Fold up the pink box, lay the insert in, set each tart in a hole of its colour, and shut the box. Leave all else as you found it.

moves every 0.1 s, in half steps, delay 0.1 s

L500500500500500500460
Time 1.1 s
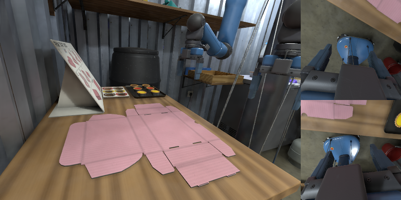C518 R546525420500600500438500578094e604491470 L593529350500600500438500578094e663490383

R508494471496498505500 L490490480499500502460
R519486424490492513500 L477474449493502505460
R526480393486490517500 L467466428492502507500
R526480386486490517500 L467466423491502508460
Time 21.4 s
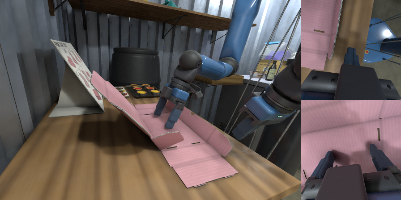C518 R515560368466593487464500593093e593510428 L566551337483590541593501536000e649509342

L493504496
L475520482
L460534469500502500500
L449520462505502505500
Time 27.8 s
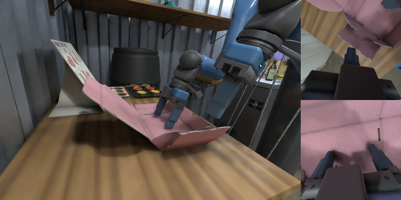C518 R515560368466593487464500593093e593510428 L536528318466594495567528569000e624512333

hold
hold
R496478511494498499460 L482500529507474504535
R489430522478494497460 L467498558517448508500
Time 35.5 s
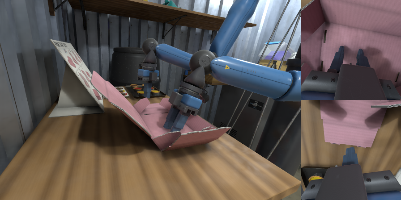C518 R497554416500600496425497434000e576507433 L521560350468594486464501593035e616511337

hold
hold
R496504499
R497510497
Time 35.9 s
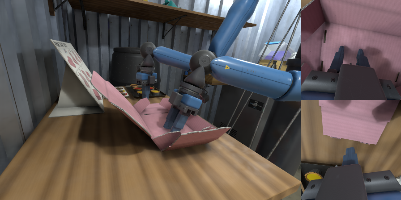C518 R496557419500600499427500432000e574506434 L521560350468594486464501593035e616511338

R497522493502500500500
R500530490
R500524492
R500514492
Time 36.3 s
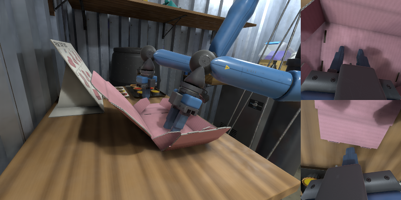C518 R497561417500600500427500432000e574506433 L521560350468594486464501593035e616511337

R501508488
R501506486500500502500
R500504490497498505500
R500502492490500520500
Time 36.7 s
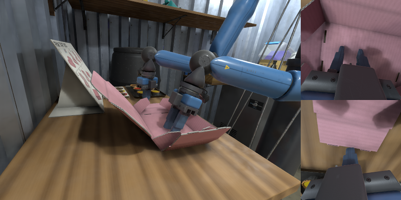C518 R497561416498600501426499432000e575506433 L521560350468594486464502593034e616511338

R500498492480504547500
R502494492472518553500
R508496491471546529500
R508498493465566499500
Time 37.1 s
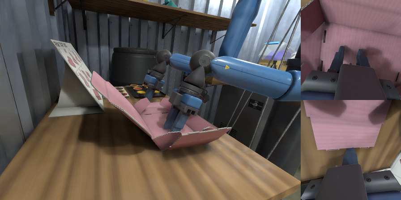C518 R498560416467594489424466444000e593511437 L521560350468594486464502593034e616511338

R506500493456568478500
R504498493449552469500
R500494490449514469500
R497488485452484474500
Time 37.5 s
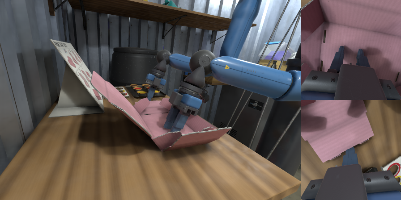C518 R499559416474592471405470491000e595511438 L521560350468594486464502593034e616511338

R498482481461472479500
R502482474474472486500
R511488459488478489500
R520494443502484490500
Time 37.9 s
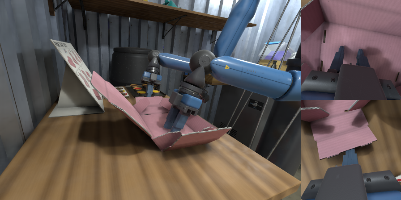C518 R500555413492585447404479481000e584509440 L521560350468594486464501593034e616511337

R524494436519490496500
R523494431536494502500
R523492429554496507500
R520488435559498511500
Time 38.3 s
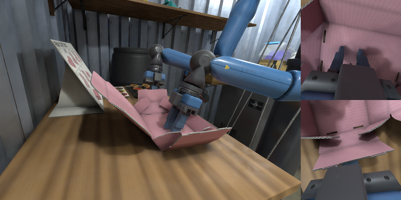C518 R506553398498593464406486469000e584509436 L521560350468594486464502593034e616511337

R517488438549498510500
R513494450535498508500
R504498472518500502500
R493502505498500498500
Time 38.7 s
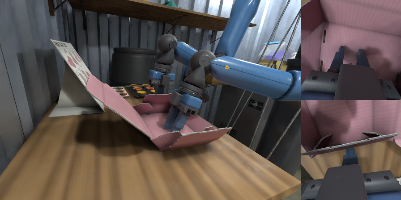C518 R510550387491600497407491464000e583508427 L521560350468594486464501593034e616511338

R477506548477500493500
R468490573468502497500
R468452571479502510500
R475420550495502523500
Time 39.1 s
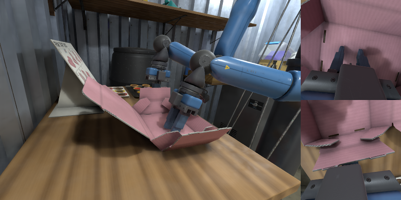C518 R506547398492598482407486467000e584509432 L521560350468594486464501593034e616511337

R486402519501500533500
R494412501503498531500
R497454497503498517500
hold
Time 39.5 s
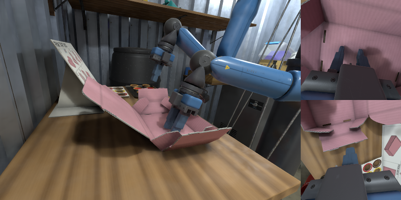C518 R505528402471594481412466466000e588510434 L521560350468594487464501593034e616511338

hold
hold
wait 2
R495504497
R493504496
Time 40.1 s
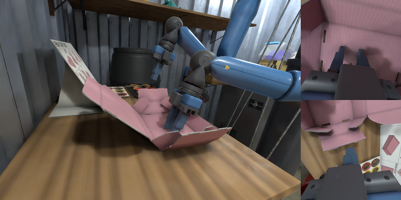C518 R504528402470594482412466466000e589510434 L521560350468594486464501593034e616511337

hold
hold
R503504476505502497540
R510508453509504494540
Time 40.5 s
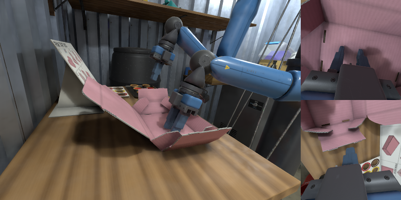C518 R504528402470594482412466466000e588510434 L521560350468594486464501593034e616511337

R511514447512504490540
R510520451511504486540
R507538469510502480540
R501554488512500472540
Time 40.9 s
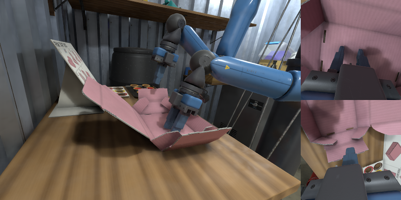C518 R508530391477597490409475466000e585509429 L521560350468594486464501593034e616511338

R496556499512500472540
R494552501509500475540
R496542501505500485540
R496528501501500494540
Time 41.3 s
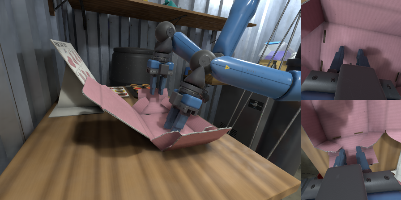C518 R508542390496600499406496465035e578506425 L521560350468594486464501593034e616511337

R496514499500500500540
R498508500500500500529
hold
hold
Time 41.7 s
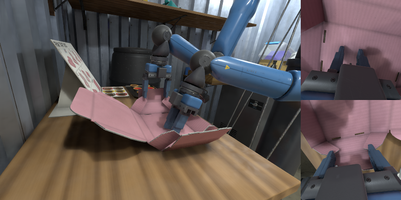C518 R508544390498600500406498465085e577506425 L521560350468594486464501593034e616511337

R502522492498500498460
R505526487498500498460
R508532483500500500460
R510540484500500498500
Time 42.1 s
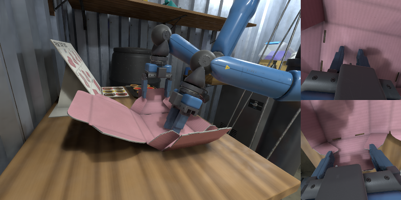C518 R508543389499600500406499465091e576506424 L521560350468594486464501593034e616511338

R509546488501498496460
R506548491501498496490
R503542495499500496490
R503546497499500496490 L501524496497500495500
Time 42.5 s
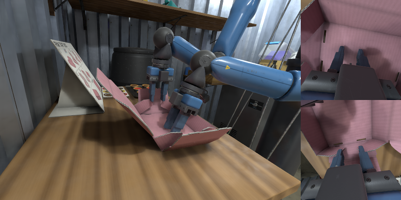C518 R510546386498600500406498465039e578506424 L521560350467594486464501593034e616511338

R502552500501500494490 L502494492498500498500
R500554502501498494490 L504458489500502502500
R500542502501498496497 L501422484501502506500
R500544502 L505414477503502505500
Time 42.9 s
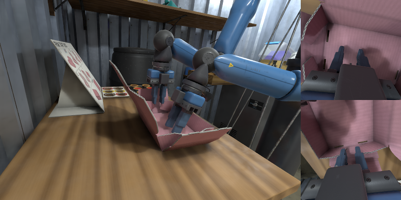C518 R510548385499600500406499465023e578506424 L522555349466593486465501594035e618511337

R499538504500500498506 L513416466507502497500
L522424454510504492500
L527438438512504490500
L530454425514504491500
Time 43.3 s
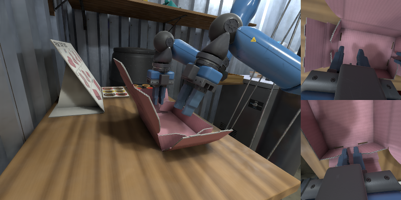C518 R511549385499600499406499465016e578506424 L527536341466594492466496594035e619512335

L531480414516504491500
L530502408516504493500
L528510406515502495500
L528516408515502495500
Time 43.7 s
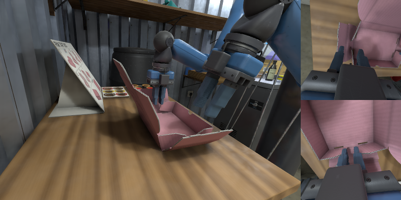C518 R511549385499600499406499465017e578506424 L535530323470595505469486594035e621512333

L524538415516504493500
L519554428514504491500
L507538459509502494500
L497514487
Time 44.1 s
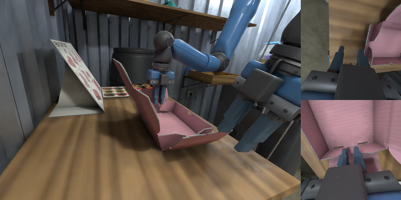C518 R511549385499600499406499465017e578506424 L542537304475595518471475592035e621512329

R499538506 L494504499498498498500
hold
R499532506502500498540 L490498508498500500500
R498504508503500497540 L475476542489498504500
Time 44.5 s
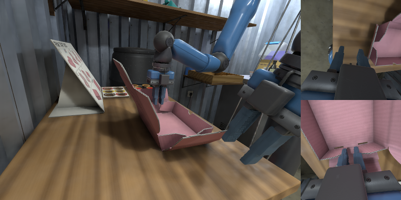C518 R511549385499600499406499465017e578506424 L543538302475595519470474592035e620511329

R496476509501500496540 L460456581478496506500
R494460511500500500540 L455466607476496505500
R495454513500500502540 L457486618480496506500
R499468516500500500540 L458500618480496506500
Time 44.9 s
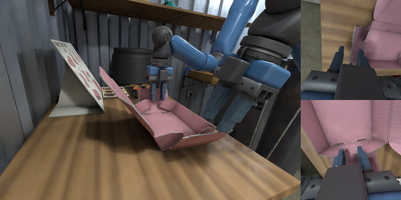C518 R510544386501600500406501466040e577506423 L535532318472596505469486594035e621512332

R497486516500500500535 L458514612480494506500
R496498509 L460552594485496503500
L462588572488496499500
L469604549490496498500
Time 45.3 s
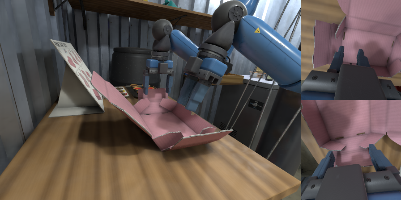C518 R509539389500600500406500466090e576506424 L526536342469595490466498594035e617511336

L479602530494498499500
L491582514
L500560502500500500500
L502546498
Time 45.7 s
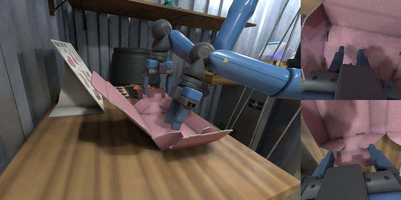C518 R509540389500600500406500466090e576506424 L521556350470594484464504593035e615511338

L500534498
L501536496
hold
hold
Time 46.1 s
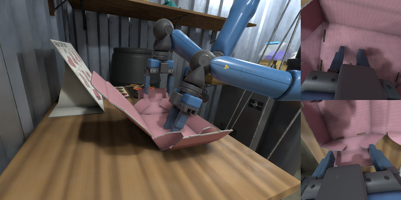C518 R510539389500600500406500466090e576505424 L521560350468594485464502593035e616511338

hold
hold
hold
hold
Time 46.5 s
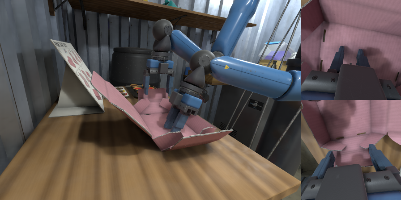C518 R510539389500600500406500466090e576506424 L521560350468594486464502593034e616511338

R494502501
hold
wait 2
R487520501499496504500
R483536503497496505500
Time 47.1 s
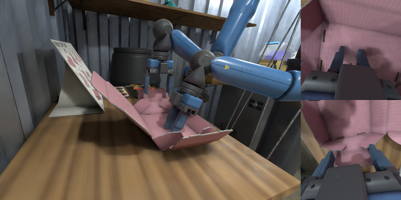C518 R509540389499600500406499465090e576506424 L521560350468594486464502593034e616511338

R487536501497498503500
R492524500
R494514499
hold
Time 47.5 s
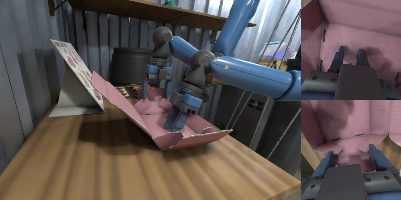C518 R508545390497600498407496464089e578506425 L521560350468594486464502593034e616511338

hold
R499514494500500498460
R503520488501500496460
R505526487501500496460
R507530487501500496500
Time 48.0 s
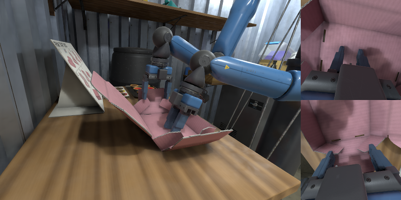C518 R508545389497600499407496464089e578506425 L521560350468594486464502593034e616511338

R504530489501500496472
R502524490501500496500
hold
R497516497
